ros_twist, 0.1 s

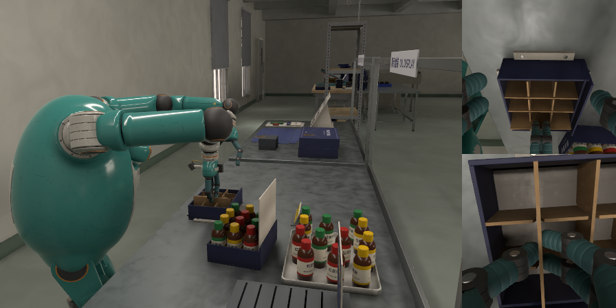R 405 -22 72, 2 3 -100, 54 84 4, 0, tips 0 -6 145, 12 8 146, -12 8 146. L 520 166 150, -22 -33 -92, 82 -58 1, 90, tips 0 54 146, 12 -53 147, -12 -53 147. Base. Camera 51 -1280 558, 31 92 -24, 94 -33 -2

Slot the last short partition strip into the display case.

right_twist: {linear: {x: -0.009, y: -0.002, z: -0.046}, angular: {x: 0.00, y: 0.00, z: 0.00}}
right_gripper: {position: 0.000}
right_thumb: {thumb_x: 0.000, thumb_y: 0.000, thumb_z: 0.000}
right_index: {index_x: 0.000, index_y: 0.000, index_z: 0.000}
right_middle: {middle_x: 0.000, middle_y: 0.000, middle_z: 0.000}
left_twist: {linear: {x: 0.000, y: 0.000, z: 0.000}, angular: {x: 0.00, y: 0.00, z: 0.00}}
left_gripper: {position: 0.090}
left_thumb: {thumb_x: 0.000, thumb_y: 0.000, thumb_z: 0.000}
left_index: {index_x: 0.000, index_y: 0.000, index_z: 0.000}
left_middle: {middle_x: 0.000, middle_y: 0.000, middle_z: 0.000}
cmd_vel: {linear: {x: 0.000, y: 0.000}, angular: {z: 0.00}}
